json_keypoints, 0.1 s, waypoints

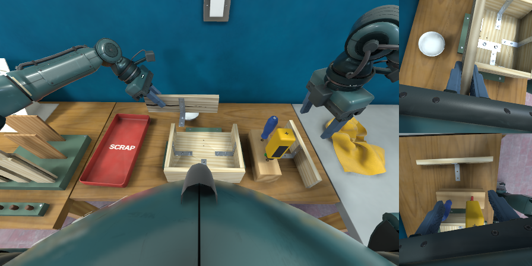R 384 -304 1037, 3 -15 -99, -98 -19 0, 79. L 543 134 965, -1 -57 -82, -100 2 0, 15. Base. Head 0 52. Camera 105 0 1344, 62 0 -79, 0 -100 0
{"right": {"points": [380.3, -286.0, 1155.7, 432.2, -294.2, 1037.1, 335.2, -312.9, 1037.1]}, "left": {"points": [543.8, 202.0, 1063.5, 525.7, 133.9, 964.7, 560.4, 133.4, 964.9]}, "base": [0.0, 0.0, 0.000], "head": [-0.001, 0.908]}

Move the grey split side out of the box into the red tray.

{"right": {"points": [389.0, -307.4, 1156.2, 434.9, -330.9, 1037.1, 337.7, -312.8, 1037.1]}, "left": {"points": [550.3, 243.9, 1061.5, 539.1, 175.9, 962.8, 559.1, 175.6, 962.7]}, "base": [0.1, 0.2, 0.000]}
